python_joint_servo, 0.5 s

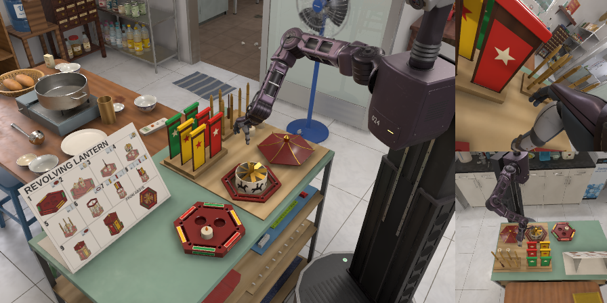R joints 73 80 -120 106 35 -70 137, 335 -478 95, 1 0 -100, 12 -99 0, 67, tips 13 -1 105, 20 79 105, 5 79 105, -9 34 55, -18 33 50. Torso joints 782. Base. Camera 894 700 1049, -30 -72 -62, -92 39 0
arm.servo_j([1.282, 1.397, -2.091, 1.846, 0.615, -1.221, 2.385])
arm.gripper.move(0.067)
arm.move_thumb(0.013, -0.001, 0.105)
arm.move_index(0.020, 0.079, 0.105)
arm.move_middle(0.005, 0.079, 0.105)
arm.move_ring(-0.009, 0.034, 0.055)
arm.move_little(-0.018, 0.033, 0.050)
torso.move(0.782)
base.move(0.000, 0.000, 0.000)

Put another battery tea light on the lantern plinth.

arm.servo_j([1.195, 1.548, -2.093, 1.673, 0.710, -1.049, 2.388])
arm.move_index(0.020, 0.080, 0.105)
arm.move_little(-0.017, 0.033, 0.050)
